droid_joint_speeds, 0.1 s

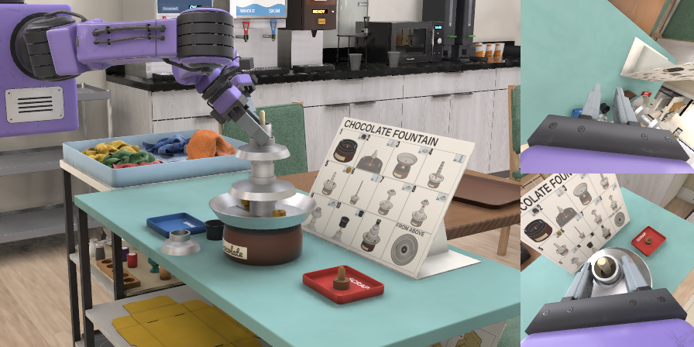R joints 100 57 70 130 -96 -116 -30, 496 -260 267, 57 -42 -70, -60 -80 0, 52. L joints 89 22 80 46 -32 -77 -133, 684 111 229, 9 -53 -84, 15 -83 54, 26. Torso joints 827. Base. Camera -310 -1543 537, 51 83 -23, 85 -53 0

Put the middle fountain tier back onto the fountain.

[-0.13, -0.06, -0.15, -0.05, -0.26, 0.13, 0.08, 0.57, 0.00, 0.00, 0.00, 0.01, 0.00, 0.00, 0.00, 0.73, 0.000, 0.000, 0.000, 0.00]
